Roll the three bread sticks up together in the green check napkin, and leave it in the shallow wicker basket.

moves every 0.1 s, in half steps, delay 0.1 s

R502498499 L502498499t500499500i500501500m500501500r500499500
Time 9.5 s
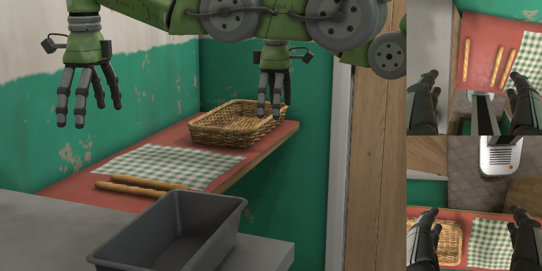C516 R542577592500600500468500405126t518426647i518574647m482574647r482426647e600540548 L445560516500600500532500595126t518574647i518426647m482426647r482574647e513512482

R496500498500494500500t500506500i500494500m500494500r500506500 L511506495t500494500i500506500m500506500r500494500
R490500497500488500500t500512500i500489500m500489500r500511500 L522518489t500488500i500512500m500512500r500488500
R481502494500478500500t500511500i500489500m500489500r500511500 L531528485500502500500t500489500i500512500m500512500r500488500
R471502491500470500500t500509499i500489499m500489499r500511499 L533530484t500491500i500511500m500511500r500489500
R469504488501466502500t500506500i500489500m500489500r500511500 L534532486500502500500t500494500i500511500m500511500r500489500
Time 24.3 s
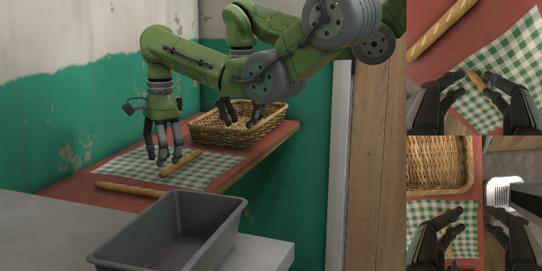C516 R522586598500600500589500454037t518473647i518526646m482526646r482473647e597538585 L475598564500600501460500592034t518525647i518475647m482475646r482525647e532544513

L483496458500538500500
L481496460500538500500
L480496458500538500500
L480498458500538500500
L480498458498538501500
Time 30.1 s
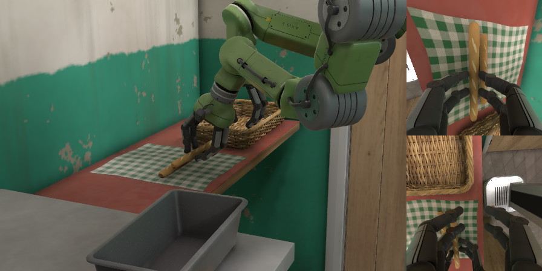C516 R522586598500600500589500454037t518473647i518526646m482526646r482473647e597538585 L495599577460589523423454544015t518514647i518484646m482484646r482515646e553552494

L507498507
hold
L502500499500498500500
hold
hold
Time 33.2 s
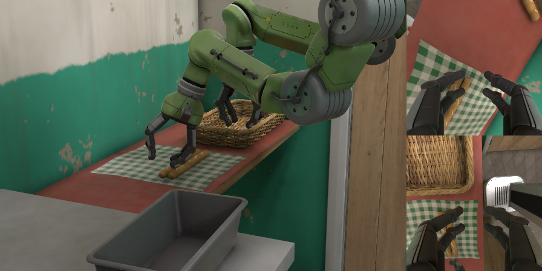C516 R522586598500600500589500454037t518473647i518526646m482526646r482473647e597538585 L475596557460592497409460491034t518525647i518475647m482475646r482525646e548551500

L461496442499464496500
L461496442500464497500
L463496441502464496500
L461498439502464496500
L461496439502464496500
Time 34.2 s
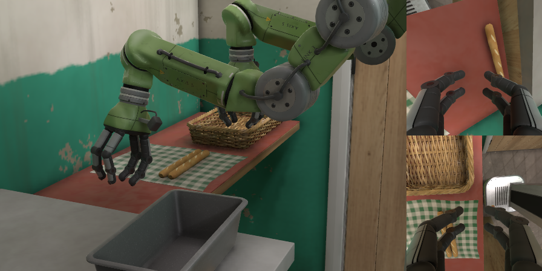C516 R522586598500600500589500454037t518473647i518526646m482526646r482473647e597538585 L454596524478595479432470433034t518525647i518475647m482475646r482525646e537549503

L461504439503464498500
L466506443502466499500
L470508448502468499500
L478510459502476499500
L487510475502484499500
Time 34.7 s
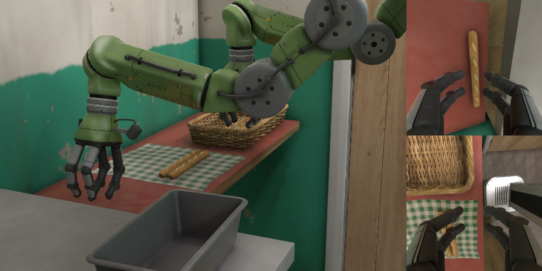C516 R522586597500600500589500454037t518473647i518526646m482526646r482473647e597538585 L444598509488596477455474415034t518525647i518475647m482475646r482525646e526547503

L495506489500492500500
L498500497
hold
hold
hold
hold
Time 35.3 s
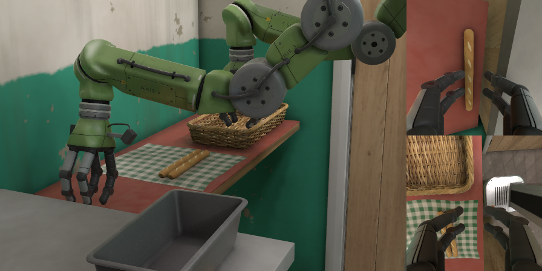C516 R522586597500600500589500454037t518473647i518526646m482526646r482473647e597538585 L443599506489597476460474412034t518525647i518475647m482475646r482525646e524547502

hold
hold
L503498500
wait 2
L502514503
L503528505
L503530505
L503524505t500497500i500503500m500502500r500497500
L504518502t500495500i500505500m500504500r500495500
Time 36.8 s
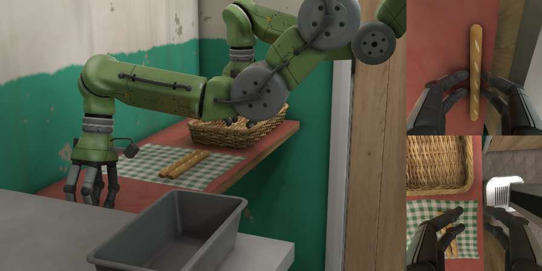C516 R522586598500600500589500454037t518473647i518526646m482526646r482473647e597538585 L443606508489597476460474412020t518518647i518482646m482480646r482519647e525549503

Lt500501500i500500501m500504500r500501500
Lt500501500i500499500m500505500r500501500
Lt500497499i500503499m500502499r500497499
Lt500493498i500505498m500503498r500492498
L502500499
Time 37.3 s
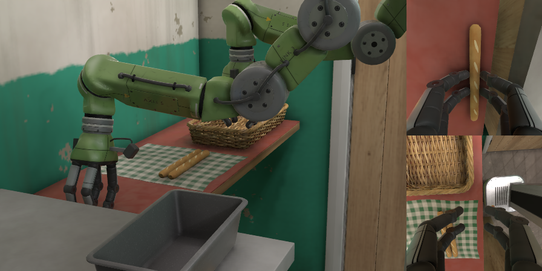C516 R522586598500600500589500454037t518473647i518526646m482526646r482473647e597538585 L443607508489597476460474412018t518517647i518484646m482485647r482518647e525549503

L509494509502506499500m500504499
L516486523503516498500t500496499i500505499
L524482537504524499500m500505499r500496499
L531482549504532499500
L535486556505536497500
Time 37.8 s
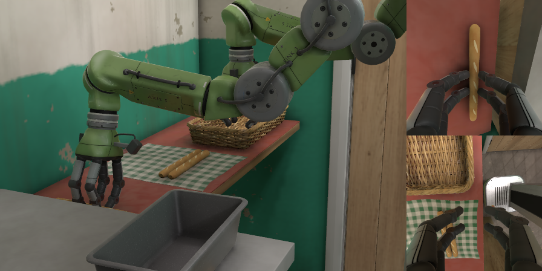C516 R522586597500600500589500454037t518473647i518526646m482526646r482473647e597538585 L446605512488597479450476417014t518514647i518484647m482484646r482514646e527549503

L536488558505536497500
L537490559505536497500
L535490559504536495500
L535492559505536494500
L536494558505536494500
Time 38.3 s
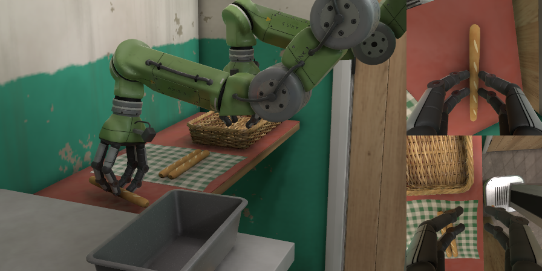C516 R522586597500600500589500454037t518473647i518526646m482526646r482473647e597538585 L455601528485598488425481437014t518514647i518484647m482485646r482515647e534549504

L536492558504536495500
L536492558504536495500
L536494558503536493500
L536492558503536493500
L536492558503536493500
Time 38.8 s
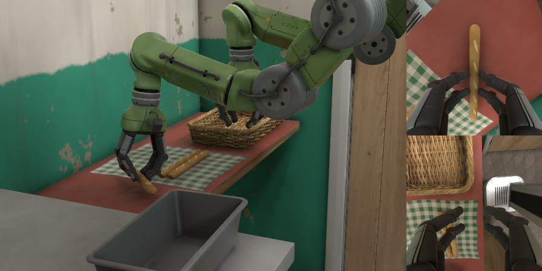C516 R522586597500600500589500454037t518473647i518526646m482526646r482473647e597538585 L464600545488599495407487466014t518514647i518484647m482485646r482515647e536549506

L538494556503536493500
L536494558501536494500
L536494558501536494500
L536494558501536494500
L537494559501536494500
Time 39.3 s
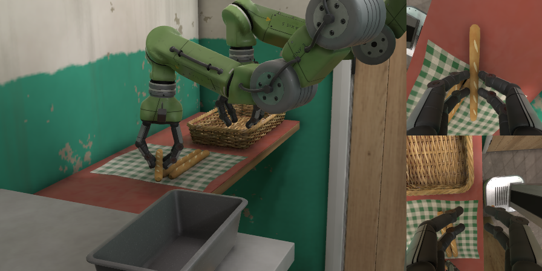C516 R522586598500600500589500454037t518473647i518526646m482526646r482473647e597538585 L474599561492600499400492499014t518514647i518484647m482485646r482515647e536547510

L538494556501534494500
L538494556500534493500
L538494554500534493500
L535496549501532494500
L528496536500524497500
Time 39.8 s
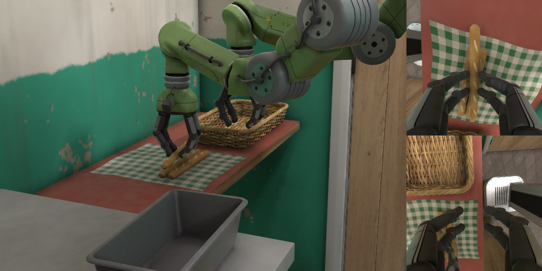C516 R522586598500600500589500454037t518473647i518526646m482526646r482473647e597538585 L484597577498600500405498531014t518514647i518484647m482485646r482515647e534545518

L519496523499516498500
L510498510499508498500
L502498503502504499500
L502498499
hold
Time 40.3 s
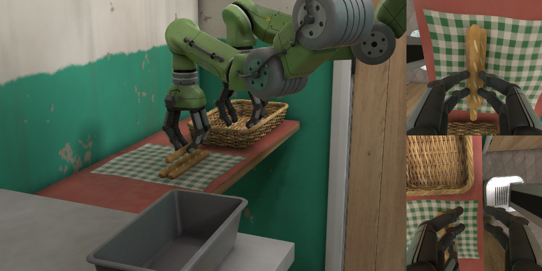C516 R522586598500600500589500454037t518473647i518526646m482526646r482473647e597538585 L488597583500600500410500544014t518514647i518484647m482485646r482515647e533544521

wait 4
L500500497
hold
hold
hold
L502508499
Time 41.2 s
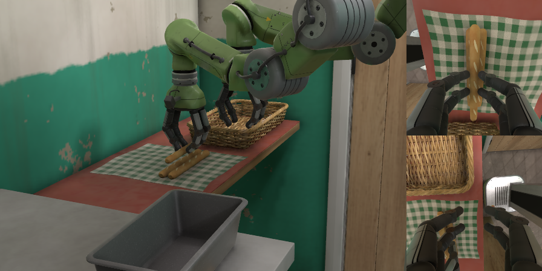C516 R522586598500600500589500454037t518473647i518526646m482526646r482473647e597538585 L488597583500600500410500544014t518514647i518484647m482485646r482515647e534544521

L502520499
L503522498
L502518499t500498499m500503499r500497499
Lt500499500i500501500m500501500r500499500
Lt500501500i500499500m500499500r500501500
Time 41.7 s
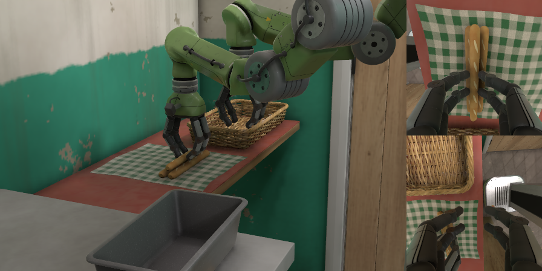C516 R522586598500600500589500454037t518473647i518526646m482526646r482473647e597538585 L488602583500600500410500544014t518514647i518485647m482485646r482515647e534545521

L500496497t500501500i500498500r500501500
L502494496t500502500i500498500m500498500r500502500
Lt500504500i500496500m500496500r500504500
L502498499t500505500r500504500
Lm500497500
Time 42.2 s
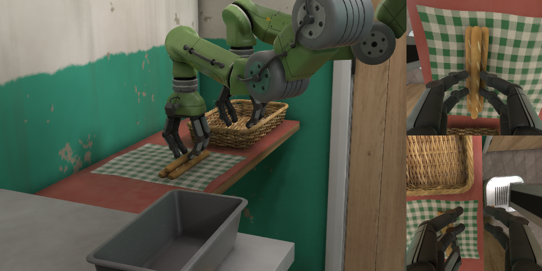C516 R522586598500600500589500454037t518473647i518526646m482526646r482473647e597538585 L488601582500600500410500544021t518518647i518481647m482482647r482518647e534545520

Lr500502500
R500502497 L502496496t500502500i500498500m500498500r500502500
R497514492 L505486489t500506500i500493500m500493500r500507500
R490528485 L510474476
R485542479 L515470452
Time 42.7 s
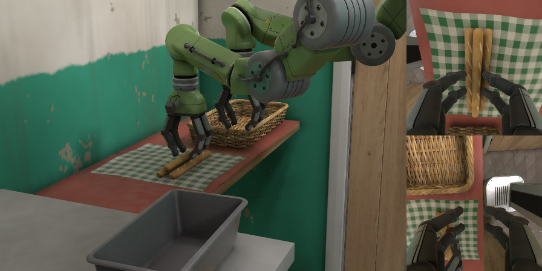C516 R521589597500600500589500454037t518473647i518526646m482526646r482473647e597539585 L489599581500600500410500544032t518524647i518476647m482477647r482523647e534545520

R485550476500498500500 L522476430e532498448
R488544479 L527486417
R491528484 L530494415499502498500
R496514491 L528506419
R500504497 L524514431
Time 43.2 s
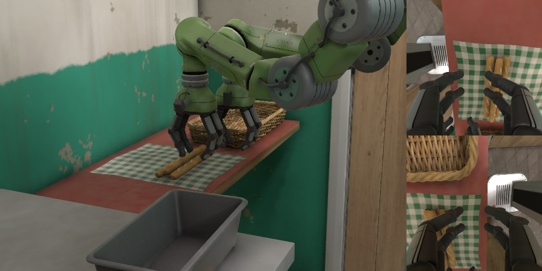C516 R518599592501600500589500455037t518473647i518526646m482526646r482473647e594543585 L495595562500600501411500545038t518526647i518473647m482473647r482527647e544545506

R502502499 L516522454
L509522474498500501500
L505514489
L502506496
hold
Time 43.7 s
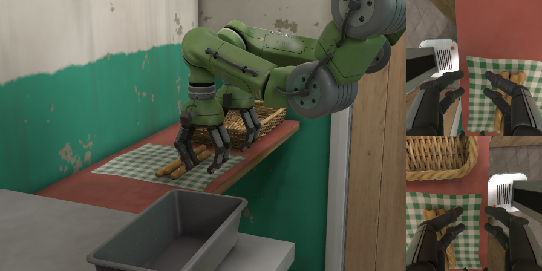C516 R518600592500600500589500455037t518473647i518526646m482526646r482473647e594543585 L498599553500600500411500545038t518526647i518473647m482473647r482527647e550547497

hold
hold
R502516499 L502518499
R503534498 L502536499
R502538499 L500538500
R502532499t500503500i500498500m500498500r500503500 L501530502t500496500i500503500m500503500r500497500
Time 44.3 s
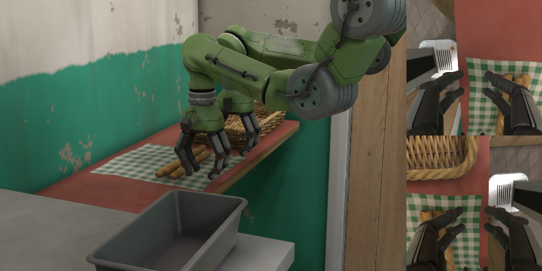C516 R518603592501600500589500455037t518473647i518526646m482526646r482473647e594544585 L498604553500600500411500545038t518526647i518473647m482473647r482527647e551548497

R503520500t500505500i500495500m500495500r500505500 L503518500t500494500i500505500m500505500r500494500
Rt500505500r500505500 L502508499i500505500m500505500
R504504499t500505500i500495500m500495500r500504500 Lt500494500i500505500m500505500r500495500
R503504498500500500500t500505500i500495500m500495500r500504500 Lt500494500i500505500m500505500r500495500
R502504499t500505500i500495500m500495500r500504500 Lt500494500i500505500m500505500r500495500
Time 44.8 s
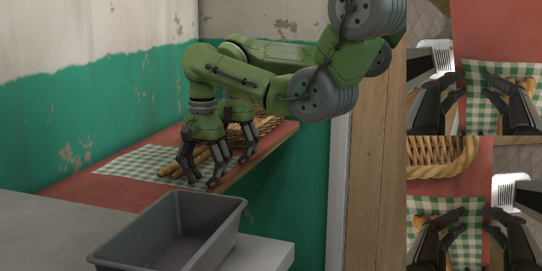C516 R518607592500600500589500455028t518478647i518522646m482522646r482478646e594545585 L498607553500600500411499545029t518520647i518476647m482478647r482521647e551549497

Rt500505500i500495500m500495500r500504500 Lt500494500i500505500m500505500r500495500
Rt500505500i500495500m500495500r500504500 Lt500495500i500505500m500505500r500495500
Rt500505500i500495500m500495500r500504500 Lt500495500i500505500m500505500r500495500
Rt500505500i500496500m500496500r500504500 Lt500495500i500505500m500505500r500495500
Rt500504500i500495500m500496500r500504500 Lt500495500i500505500m500505500r500495500
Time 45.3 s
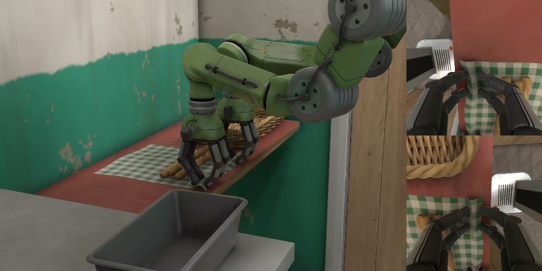C516 R518607592500600500589501455014t518486646i518515646m482515646r482483646e595545585 L498607553499600500411499545014t518512647i518482647m482485647r482514646e551549497

Rt500504500m500496500r500504500 Lt500495500i500505500m500505500r500495500
Rt500504500i500496500m500496500r500504500 Lt500495500i500505500m500505500r500495500
Rt500504500i500495500m500496500r500504500 Lt500495500i500505500m500505500r500495500
Rt500504500m500496500r500504500 Lt500495500i500505500m500505500r500496500
Rt500504500i500495500m500496500r500504500 Lt500496500i500505500m500505500r500495500
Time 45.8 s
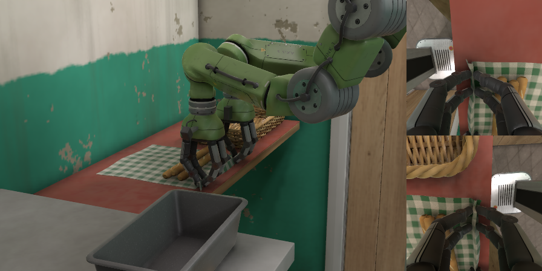C516 R518607592500600500589500455003t518492646i518511646m482510646r482489646e595545585 L498607553499600500411499545001t518504646i518488647m482491647r482507646e551549497

Rt500504500i500495500m500495500r500504500 Lt500500499i500506500m500506500r500494500
Rt500505500i500494500m500495500r500504500 Lt500500499i500502499m500507499
Rt500500499m500495500r500505500 Lt500494498i500507497m500508497r500493497
Rt500500499i500498499m500493499r500506499 Lt500486494i500516492m500517491r500484491
Rm500496499r500507499 Lt500481490i500524487m500525485r500475485
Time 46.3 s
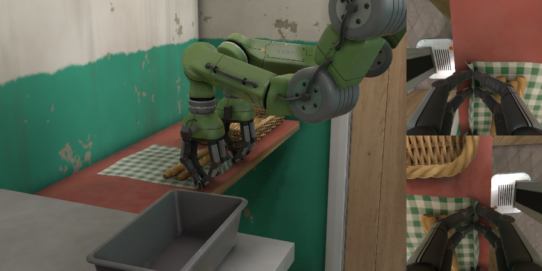C516 R518607592500600501589501455000t518493648i518509648m482507648r482491647e594545585 L498607553499600501411499545000t518505647i518489647m482491648r482507648e551549497

Rt500509497i500489495m500489495r500510495 Lt500481489i500527485m500527484r500473484
R498498501t500515493i500480490m500480489r500519490 L497498500
R492478506t500520490i500472484m500472483r500527484 L492478503
R478460511i500472485m500473484r500527485 L480460510
R469456515 L469456515
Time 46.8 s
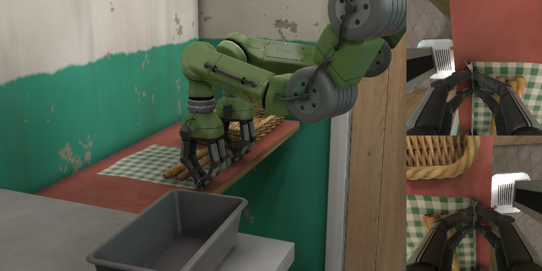C516 R517605592500600500589500455000t518494647i518509647m482506647r482492647e594545585 L497606554500600500411500545000t518503647i518488647m482492647r482507647e550549498

R462464520r500526485 L462464520
R456476524 L456476524
R456488524 L455488523
R462498520 L462498520
R475502513t500515492i500476487m500478487r500522488 L477500512t500485491i500524488m500523487r500477487
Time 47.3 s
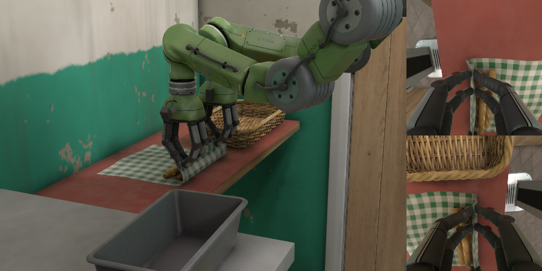C516 R506598598500600500589500455000t518494647i518509647m482506647r482492647e582543587 L486598559500600500411500545000t518503647i518488647m482492647r482507647e541546506

R489500505t500500497i500493495m500495495r500506495 L489500505t500501497i500508495m500506495r500495495
R497498502t500483500i500513499m500515499r500486499 L497500502t500519500i500490499m500487499r500515499
R497498502t500478500i500521500m500522500r500479500 L497498502t500524500i500482500m500480500r500522500
R491498504t500479501i500524501m500524501r500477501 L492498503t500524501i500479501m500477501r500524501
R487500507t500490500i500514501m500514501r500487501 L487500507t500511500i500488501m500486501r500514501
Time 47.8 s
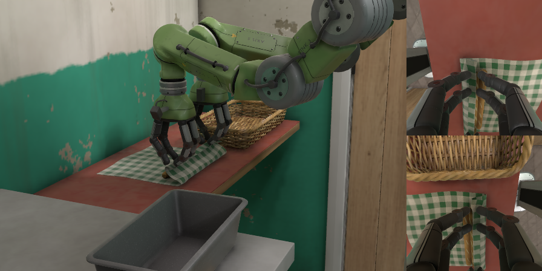C516 R502598600500600500589500455020t518480647i518516646m482516646r482483646e578542588 L482598561500600500411500545020t518518647i518483646m482484646r482516646e538545509

R480500510i500505500m500505500 L478500511m500495500r500505500
R467502516 L466500517
R461504521 L461504521
R462510520 L461510521
R466516517 L466516517
